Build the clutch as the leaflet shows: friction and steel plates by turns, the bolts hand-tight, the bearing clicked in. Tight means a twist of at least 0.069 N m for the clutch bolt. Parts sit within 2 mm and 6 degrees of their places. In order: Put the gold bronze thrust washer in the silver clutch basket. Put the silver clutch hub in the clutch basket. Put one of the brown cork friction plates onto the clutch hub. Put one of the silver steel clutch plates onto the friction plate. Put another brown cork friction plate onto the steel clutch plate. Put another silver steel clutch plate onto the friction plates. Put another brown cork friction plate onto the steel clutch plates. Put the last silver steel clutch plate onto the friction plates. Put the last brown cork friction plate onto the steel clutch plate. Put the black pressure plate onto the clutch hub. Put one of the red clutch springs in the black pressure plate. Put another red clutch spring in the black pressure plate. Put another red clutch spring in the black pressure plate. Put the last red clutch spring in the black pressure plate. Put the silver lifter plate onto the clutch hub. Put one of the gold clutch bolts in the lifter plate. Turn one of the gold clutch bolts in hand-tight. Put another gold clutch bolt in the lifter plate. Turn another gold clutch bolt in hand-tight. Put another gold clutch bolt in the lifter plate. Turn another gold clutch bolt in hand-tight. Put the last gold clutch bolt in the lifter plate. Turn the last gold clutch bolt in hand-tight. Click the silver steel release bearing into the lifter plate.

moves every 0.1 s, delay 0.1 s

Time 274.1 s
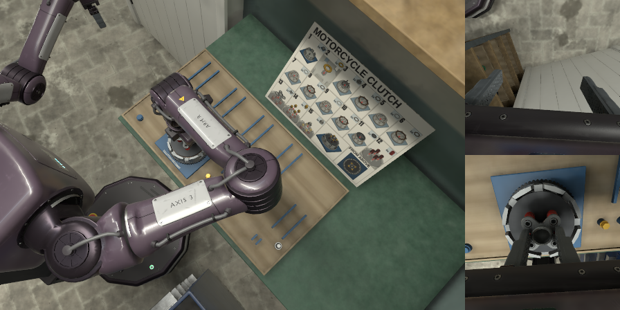C575 R468742328500600500567500425035e510643276 L393736434500600500461500592110e359711356

R501484496500498500500
R507483486501491500500
R514488475501485500488
R520499466500480500500
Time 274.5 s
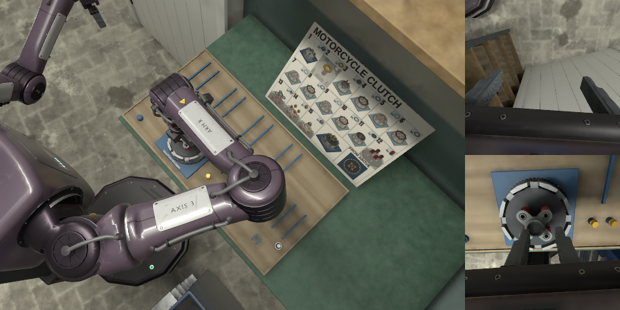C575 R471736323500600501575500434035e512639268 L393736434500600500461500592110e359711356

R522511462499477500500
R522518464500477500500
R519521468500479500500e503506467
R514522474500484500500
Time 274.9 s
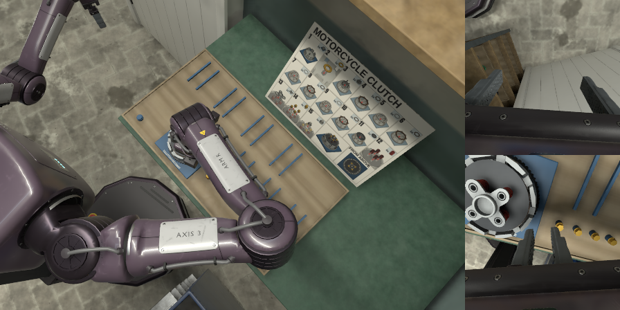C575 R480742309500600500592500460023e514641254 L393736434500600500461500592110e359711356

R510520482500489500500
R506516489500493499500
R502511495
R500505498
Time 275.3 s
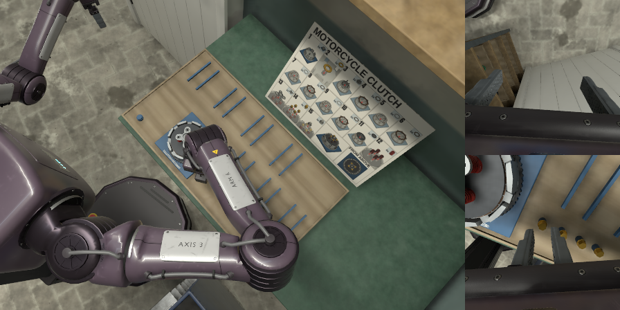C575 R484751302500600500597500474023e515644246 L393736434500600500461500592110e359711356

R499501499500500500500
R499499499
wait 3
R499499500
R498499500
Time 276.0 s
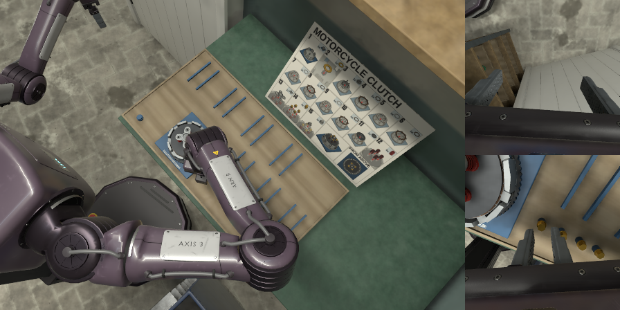C575 R484751302500600500597500474023e515645246 L393736434500600500461500592110e359711356

hold
hold
hold
R499505499500502500500
R499511499500504500500e501511502
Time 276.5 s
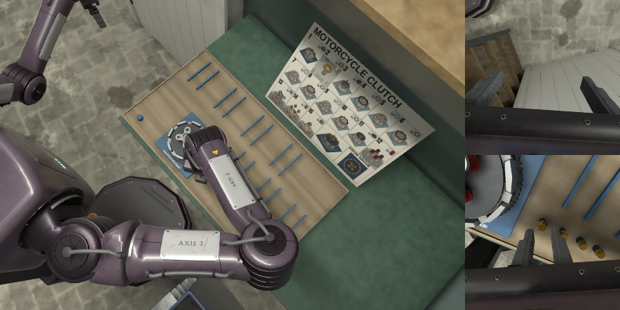C575 R484751302500600500597500474023e515645246 L393736434500600500461500592110e359711356

R500513499500503500500e499513502
R500512499
R499508500500501500500
R499505500
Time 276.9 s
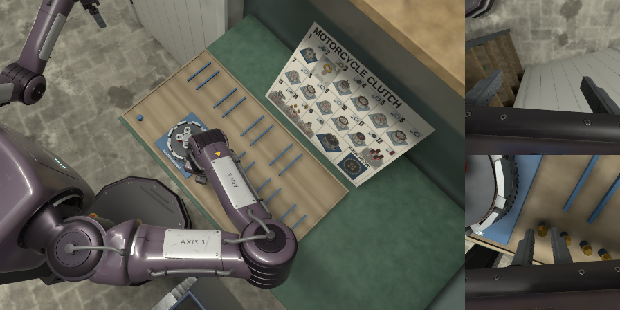C575 R483757302500600500596500470023e515649247 L393736434499600500461500592110e359711356

hold
hold
R500499499500500500477
hold
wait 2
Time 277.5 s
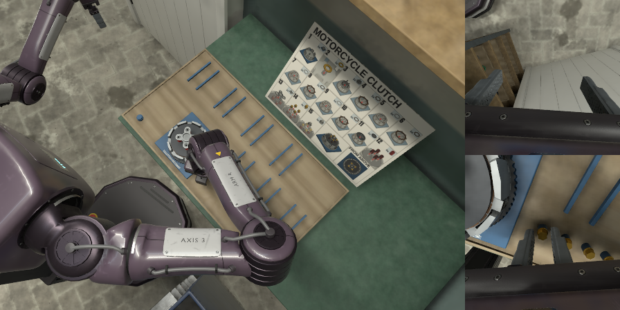C575 R484758302500600500595500470023e515649247 L393736434500600500461500592110e359711356

hold
hold
hold
hold
R499492499
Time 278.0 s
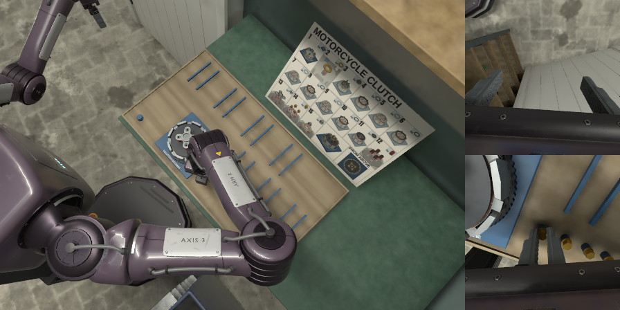C575 R484758302500600500595500470011e515649247 L393736434500600500461500592110e359711356

R499484500501498500500
R497478504501491500500
R494475508500481500500
R490472517499467500500
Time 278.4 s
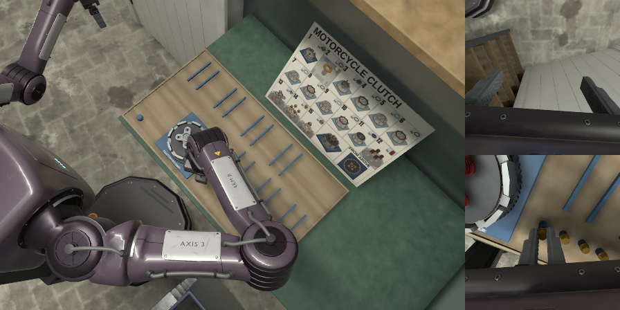C575 R483752303500600501597500476011e515647246 L393736434500600500461500592110e359711356

R487471524499455500500
R486473527500450500500e496480533
R486476527500450500500
R486478526500450500500
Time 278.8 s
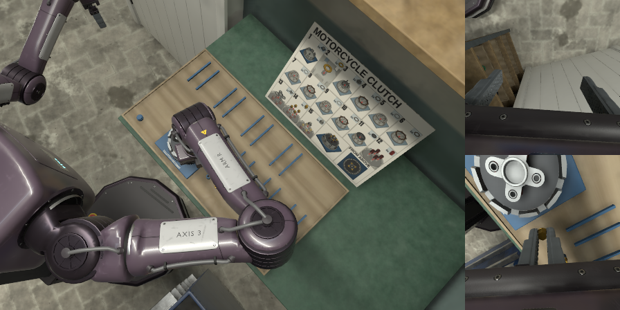C575 R478738314500600500589500546011e513638259 L393736434499600500461500592110e359711356

R486481525500450500500
R486484526500450500500
R486487526500450500500e488485530
R487494525501452500500e487487528
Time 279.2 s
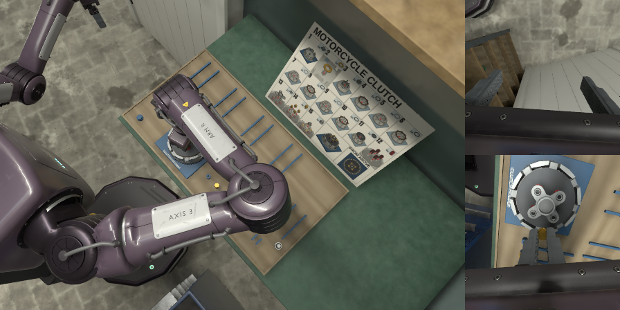C575 R473731325500600500541500591011e511633269 L393736434500600500461500592110e359711356

R488502522501456500500
R492508514500472500500
R497510505500488500500
R500506500
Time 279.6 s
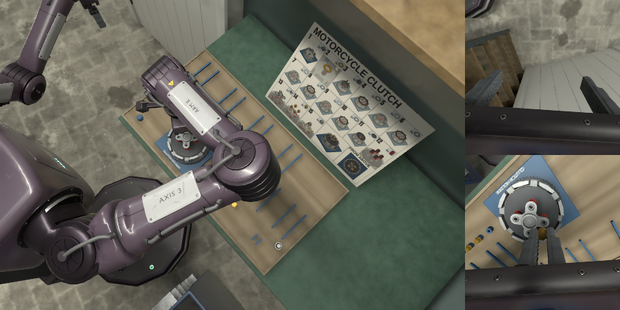C575 R468732335500600500479500598011e506630281 L393736434500600500461500592110e359711356

hold
hold
hold
R500503499500486500500
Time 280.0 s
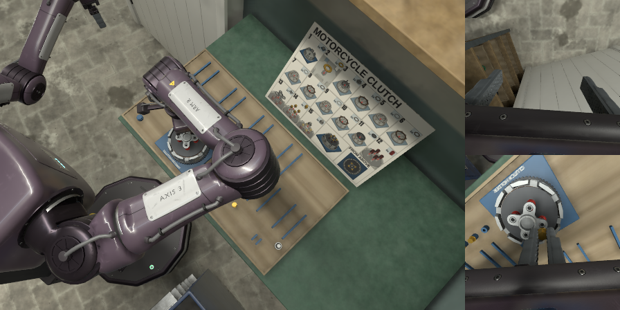C575 R468733335500600500478500598011e506631280 L393736434500600500461500592110e359711356

R500507499500475500500
R500509498500482500500
R500509498
R500507499500499500500
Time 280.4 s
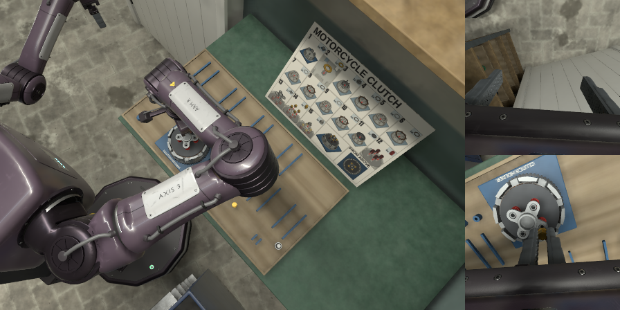C575 R468736335500600500455500590011e505631281 L393736434500600500461500592110e359711356

R500506499
R500505499
R499504499
hold
